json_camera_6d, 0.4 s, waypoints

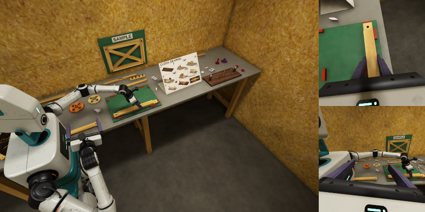R -404 93 855, -45 -52 73, 89 -17 42, 128. L -166 -2 1406, 41 47 78, 44 65 -62, 39. Base. Camera 1063, -3 -68 -73
{"right": {"position": [-0.404, 0.093, 0.855], "rotation": [0.093, -0.836, -0.541, 0.889, -0.174, 0.423], "gripper": 0.128}, "left": {"position": [-0.166, -0.002, 1.406], "rotation": [0.804, -0.592, -0.059, 0.435, 0.653, -0.620], "gripper": 0.039}, "base": [0.000, 0.000, 0.000]}

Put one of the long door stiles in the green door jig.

{"right": {"position": [-0.405, 0.093, 0.855], "rotation": [0.093, -0.836, -0.541, 0.889, -0.175, 0.422], "gripper": 0.128}, "left": {"position": [-0.167, -0.002, 1.408], "rotation": [0.797, -0.599, -0.075, 0.435, 0.657, -0.616], "gripper": 0.000}, "base": [0.000, 0.000, 0.000]}
